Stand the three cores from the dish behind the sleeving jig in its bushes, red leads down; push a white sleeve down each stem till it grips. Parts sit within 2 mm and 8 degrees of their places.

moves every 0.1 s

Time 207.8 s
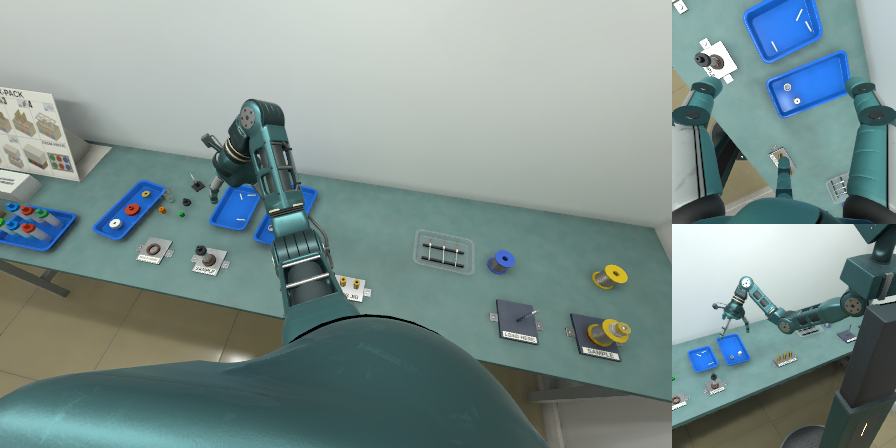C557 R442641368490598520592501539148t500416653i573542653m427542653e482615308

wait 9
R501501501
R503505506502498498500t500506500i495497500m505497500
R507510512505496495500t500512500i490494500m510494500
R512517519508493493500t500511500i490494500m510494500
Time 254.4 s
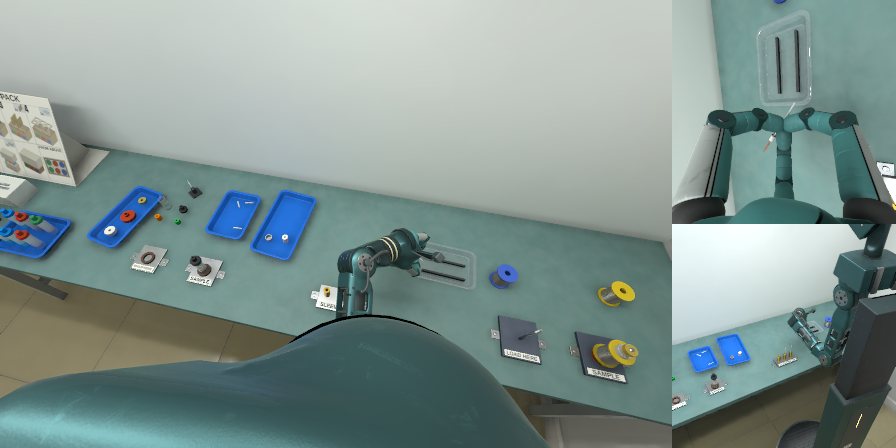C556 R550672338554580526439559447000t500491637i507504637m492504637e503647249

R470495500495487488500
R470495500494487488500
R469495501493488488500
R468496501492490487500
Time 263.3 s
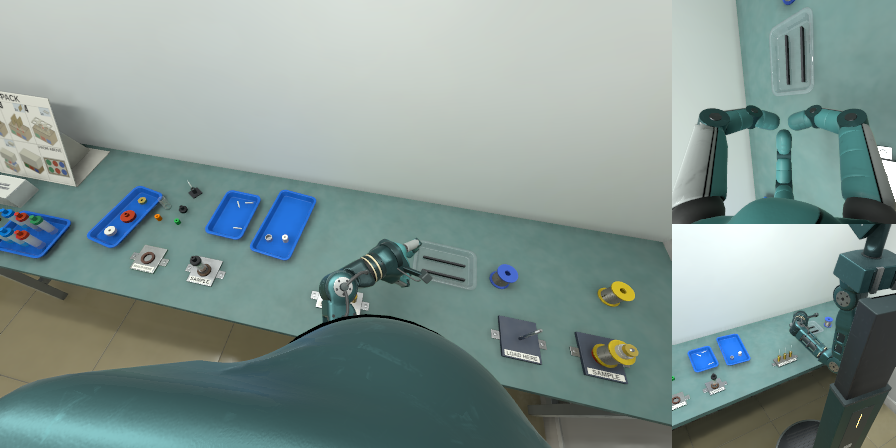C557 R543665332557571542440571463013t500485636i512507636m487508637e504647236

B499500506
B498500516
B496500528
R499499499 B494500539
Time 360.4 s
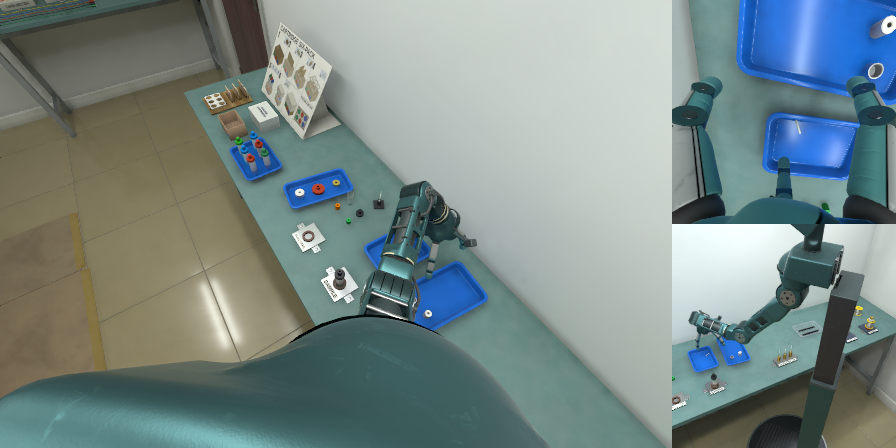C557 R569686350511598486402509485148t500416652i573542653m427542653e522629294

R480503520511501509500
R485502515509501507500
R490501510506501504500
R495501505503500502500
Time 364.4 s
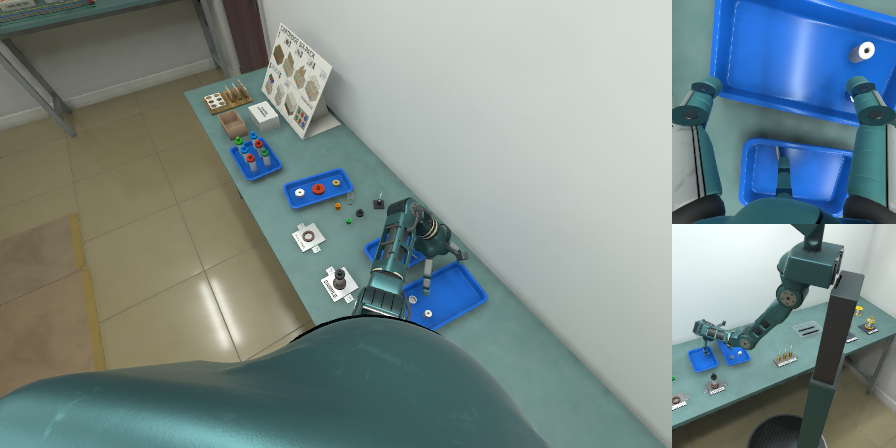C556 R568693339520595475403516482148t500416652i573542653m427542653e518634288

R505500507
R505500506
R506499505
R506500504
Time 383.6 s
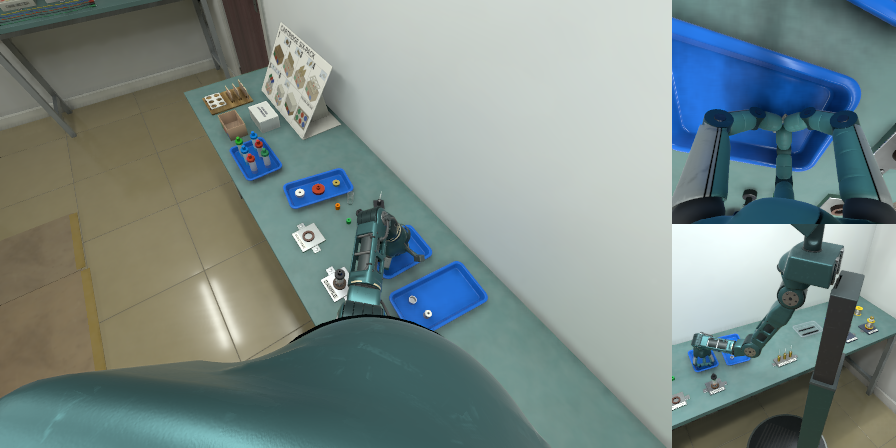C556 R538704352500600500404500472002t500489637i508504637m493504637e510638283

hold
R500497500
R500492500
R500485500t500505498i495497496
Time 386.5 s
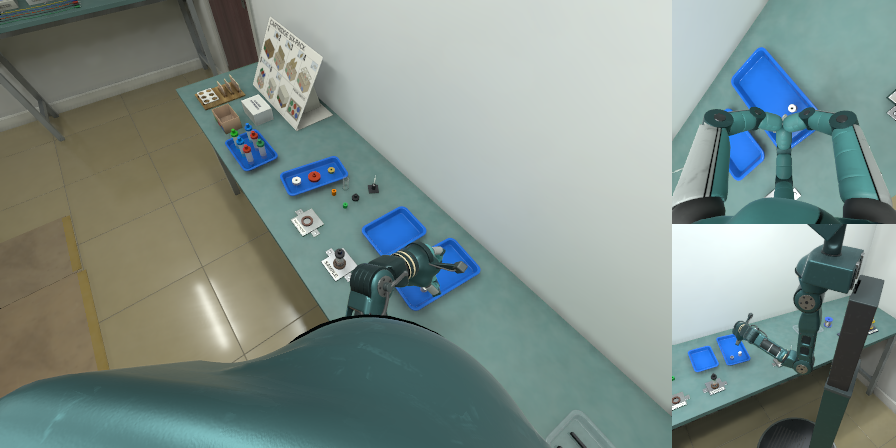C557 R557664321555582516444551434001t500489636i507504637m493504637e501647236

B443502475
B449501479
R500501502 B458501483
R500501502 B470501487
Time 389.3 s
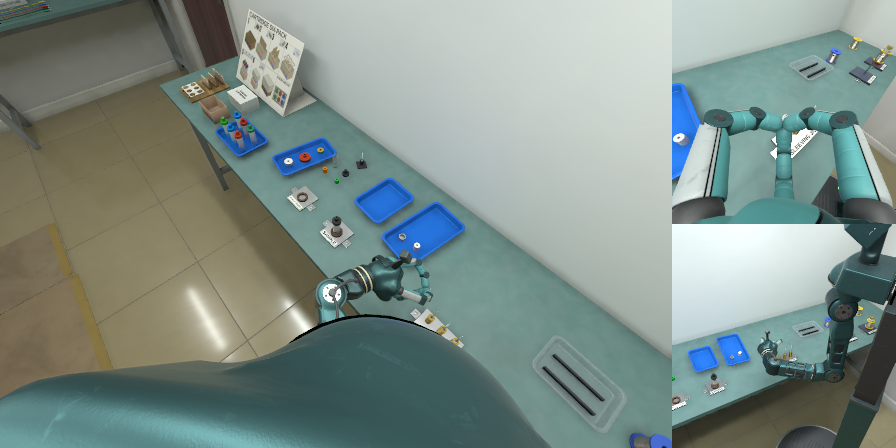C557 R553663310592538489475532409001t500489636i507504637m493504637e505647235

R499506491487500487500
R502508490487500487500
R505509490486499488500
R508511490485499490500
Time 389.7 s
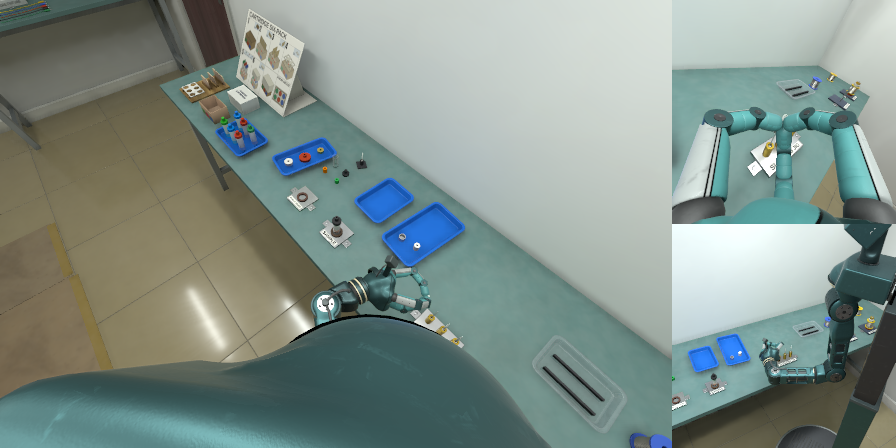C557 R553665305598513484482516403001t500489636i507504637m493504637e505647234

R514515490486500492500
R520519490488500493500
R519518493492500496500
R515514496
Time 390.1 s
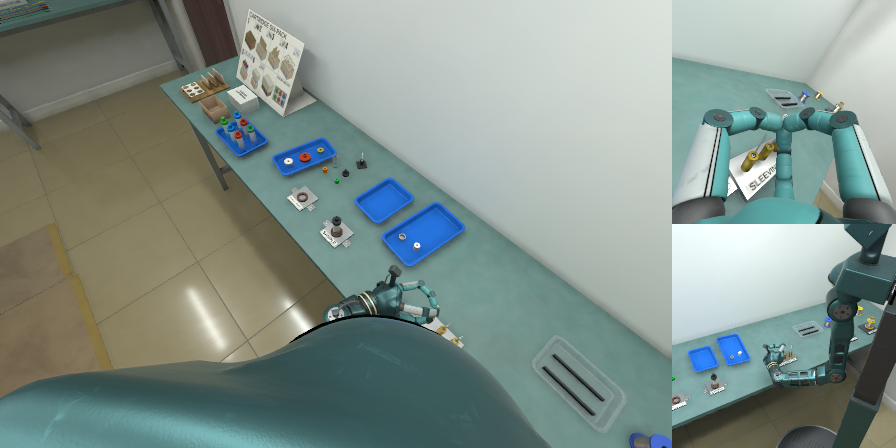C556 R561672301599500483483500401001t500489636i507504637m493504637e504647233

R508507499
hold
R500500500
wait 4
R500501501
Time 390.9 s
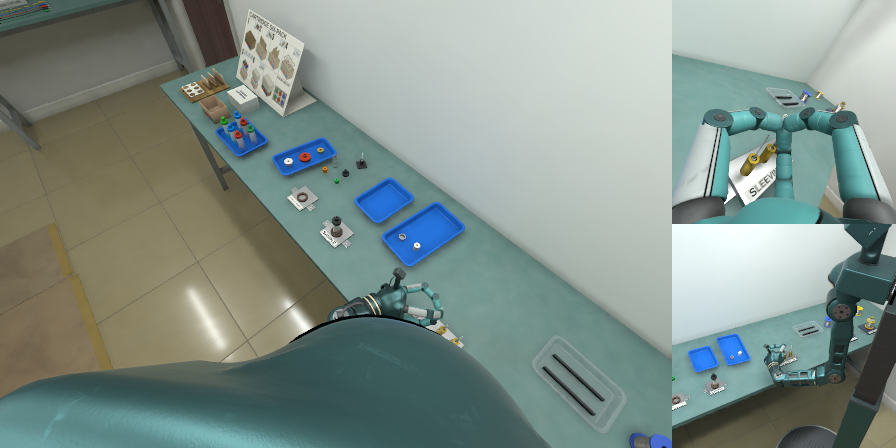C557 R563674301599500483483500401001t500489636i507504637m493504637e503647233

R501503503500500501500
R501504503
R500505501
R500505500
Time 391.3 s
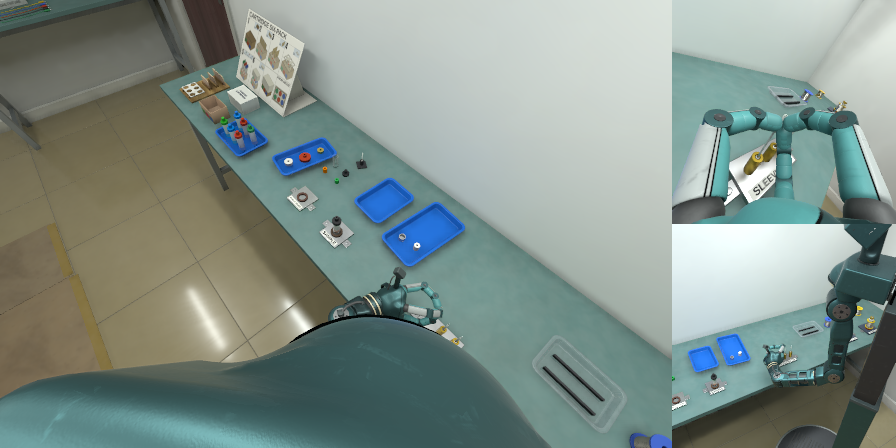C557 R563676302598501483483500401001t500489636i507504637m493504637e503647234

R500505500
hold
hold
hold
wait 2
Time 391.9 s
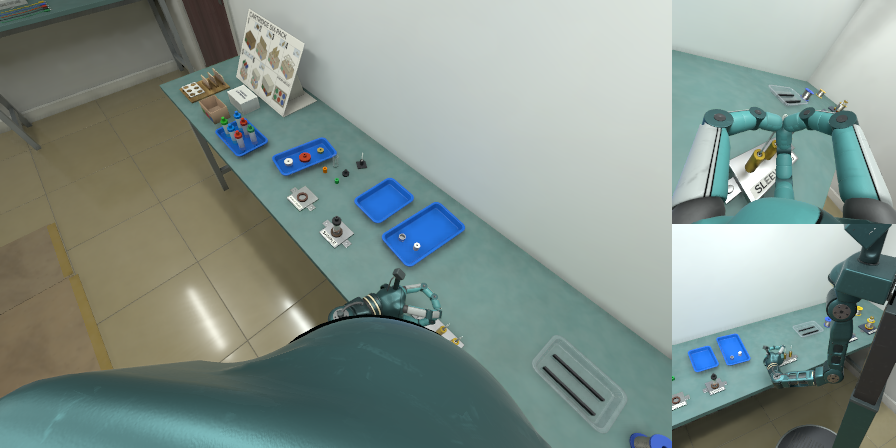C557 R563677302599501483483500401001t500489636i507504637m493504637e503647235

hold
hold
R499504500
R498509500
R499513500
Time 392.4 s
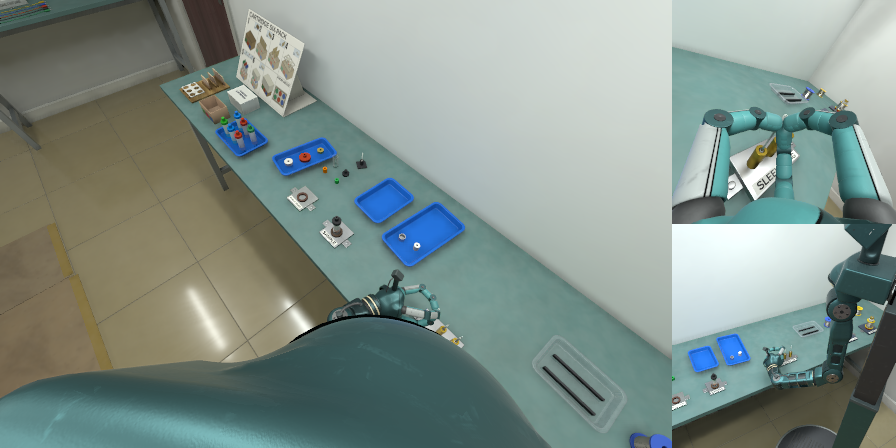C556 R562679302599501483483500401001t500489636i507504637m493504637e503647236

R500516500
R500515500
R500513500
R500509500
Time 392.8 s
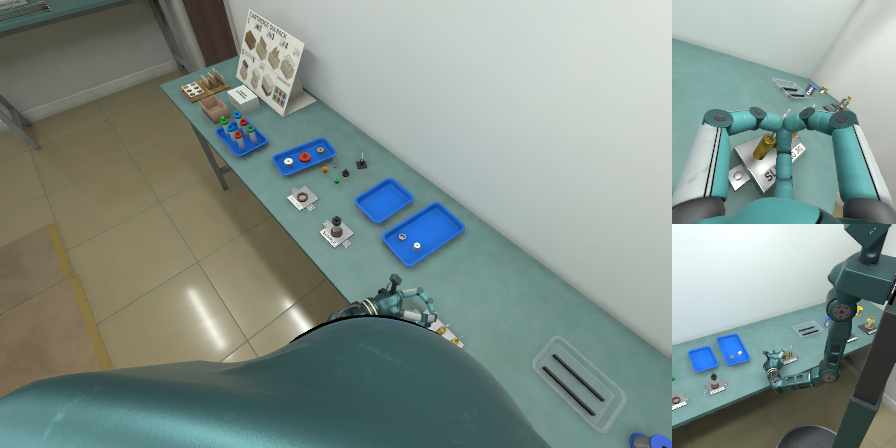C557 R562685302599501483483500401001t500489636i507504637m493504637e503647240

R500506500
hold
hold
R500500500
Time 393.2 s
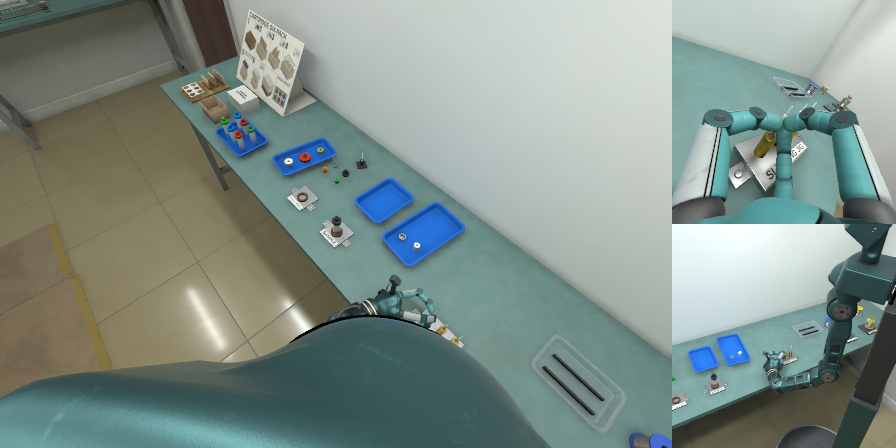C556 R562686302599501483483500401001t500489636i507504637m493504637e503647241

R500498501
R500497501
R500496500
hold
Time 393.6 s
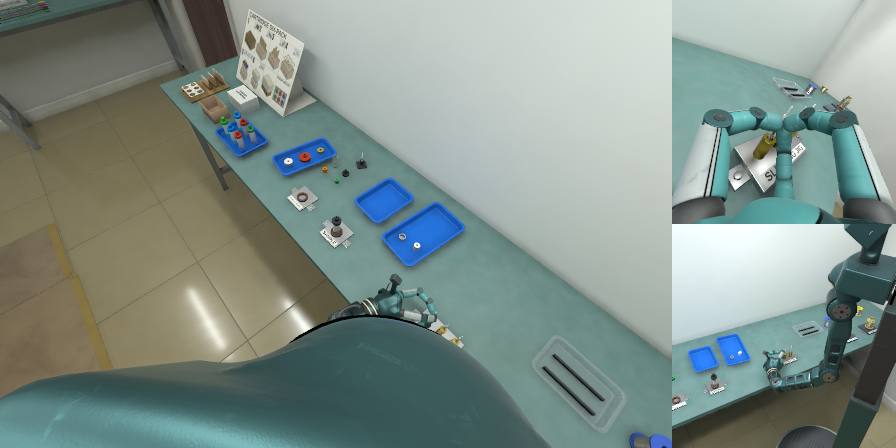C556 R562685302599501483483500401001t500489636i507504637m493504637e503647240

hold
hold
hold
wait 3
R500502500
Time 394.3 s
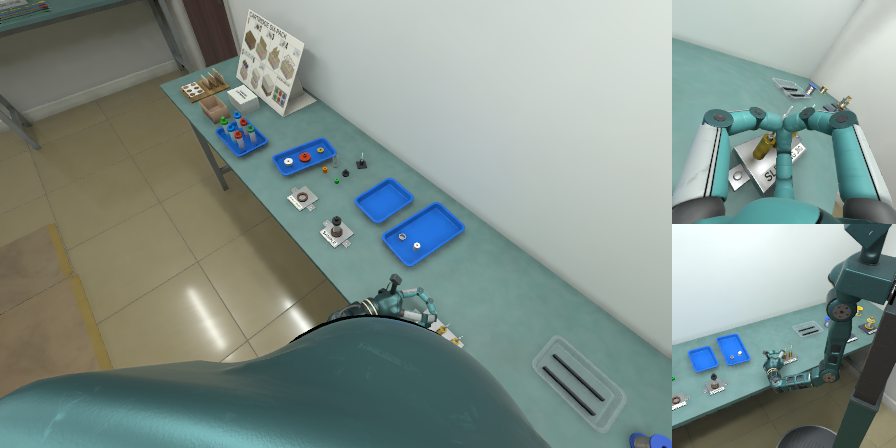C556 R562685302599501483483500401001t500489636i507504637m493504637e503647240

R500505500
hold
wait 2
Rt500510494i490494490m510494490
Rt500505497i496498495m504498494
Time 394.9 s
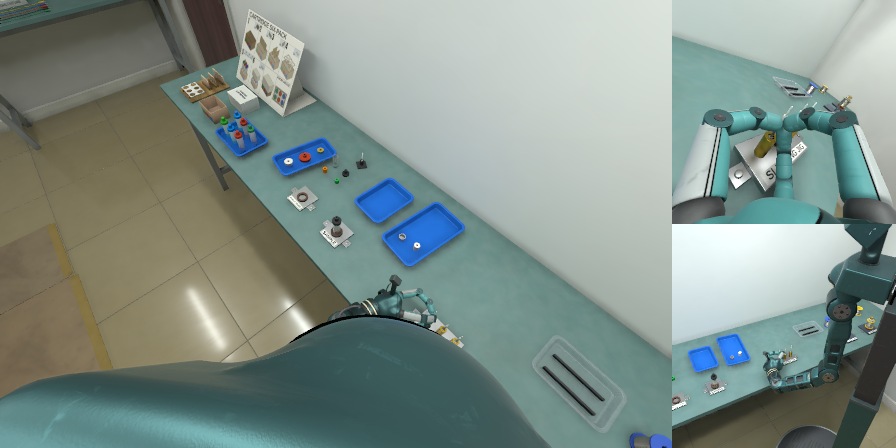C556 R562686302599501483483500401001t500489636i507504637m493504637e503647240

Rt500499499i503502498m497502498
Rt500497500i506503499m494503499
Rt500496501i506504500m494504500
hold
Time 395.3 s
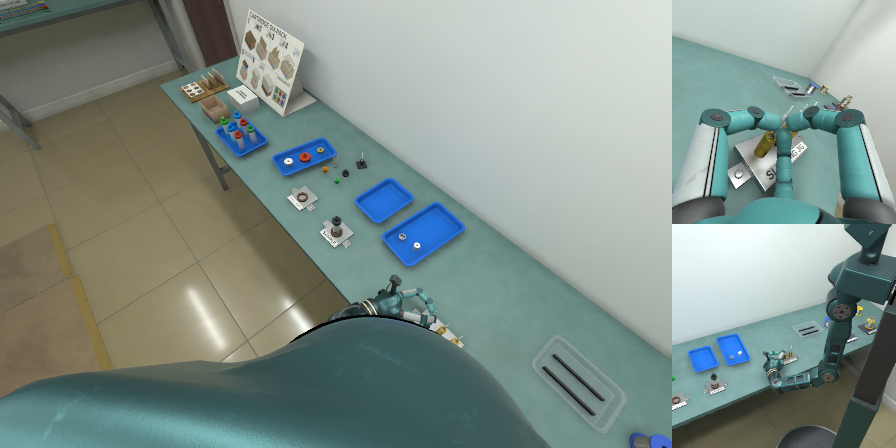C557 R562686302599501483483500401010t500486636i511507636m489507636e503647240

Rt500499500i502501500m498501500
Ri500500501
Rm501500500
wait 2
R493499501
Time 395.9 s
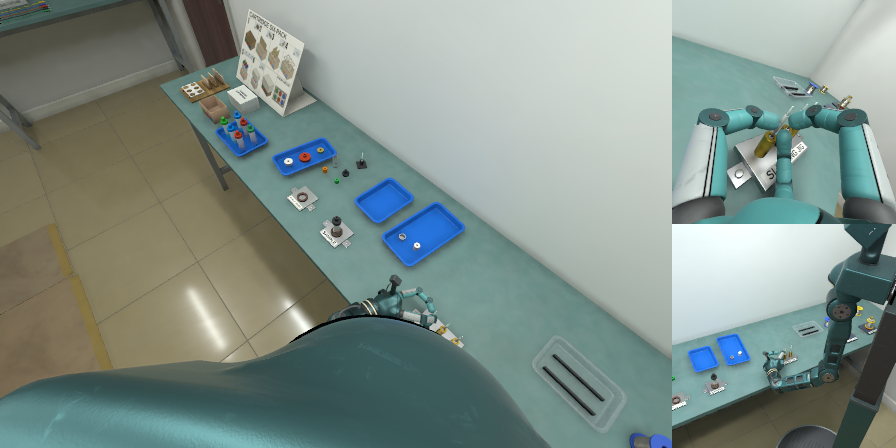C557 R562686302599501483483500401013t500485636i513507637m487507636e503647240

R485498502
R480496504500500501500
R477494505500500503500
R473487505502500507500
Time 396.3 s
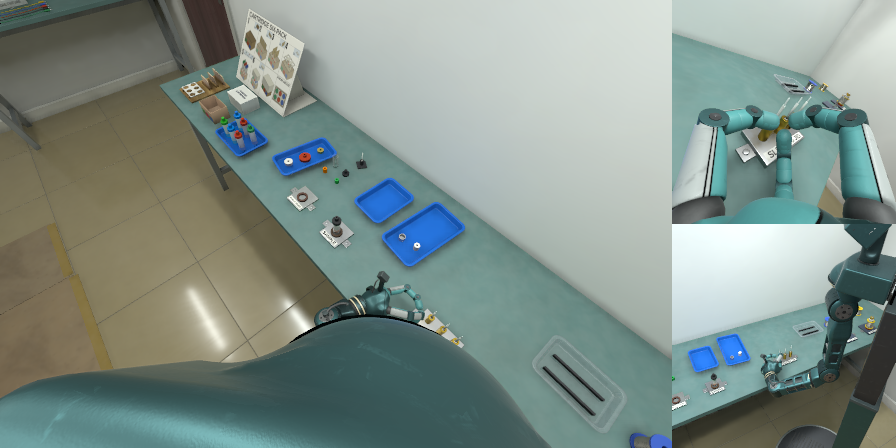C557 R553684304598504483483500401013t500485636i513507637m487507636e504647241

R471481505502500512500
R470478505502500515500
R472478505503501515500
R479483504502501512500
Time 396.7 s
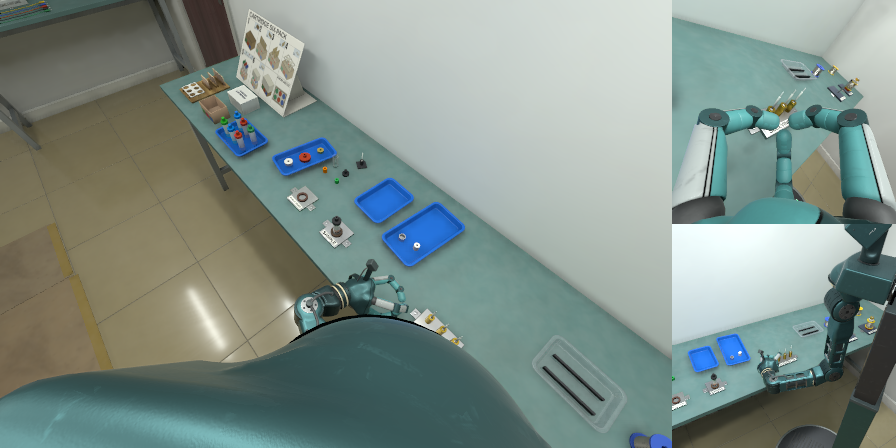C556 R540675306595526484483500401013t500485636i513507637m487507636e506647238

R486488503501500508500
R493494502
hold
hold
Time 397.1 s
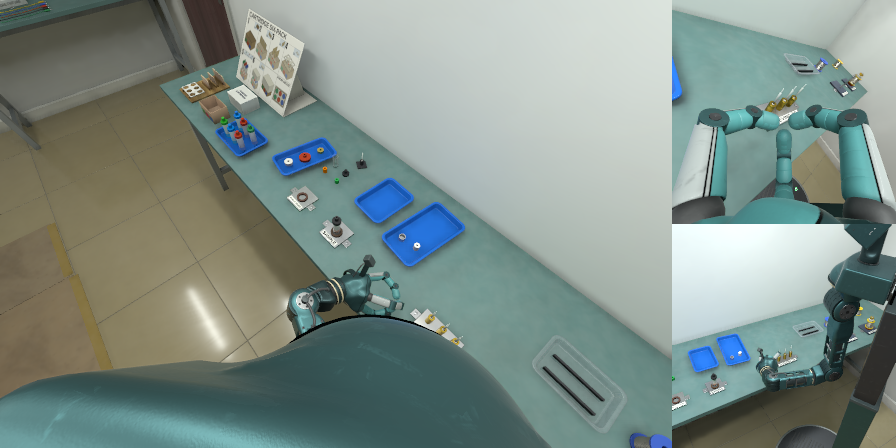C557 R538674306594531484483500401013t500485636i513507637m487507636e506647238

hold
hold
hold
hold
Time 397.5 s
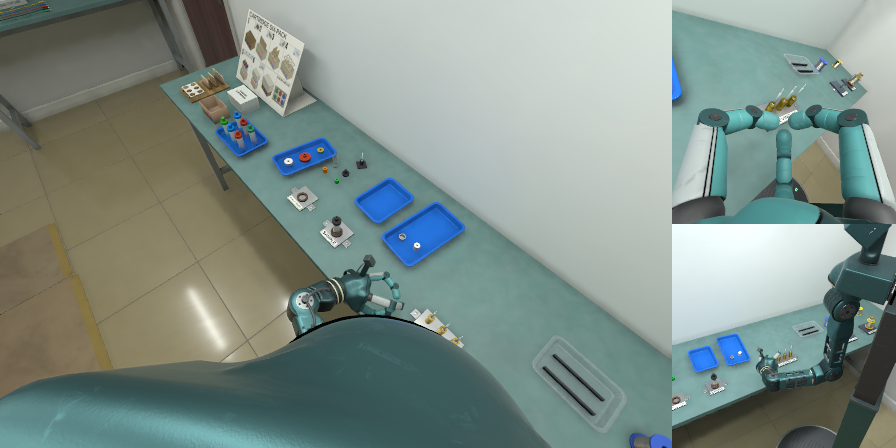C557 R538674306594530484483500401013t500485636i513507637m487507636e506647238

hold
hold
hold
hold
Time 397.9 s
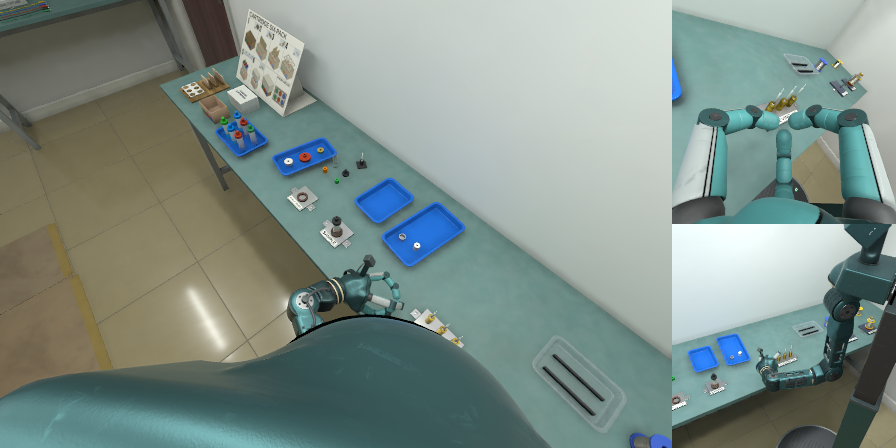C557 R538674306594530484483500401013t500485636i513507637m487507636e506647238

done
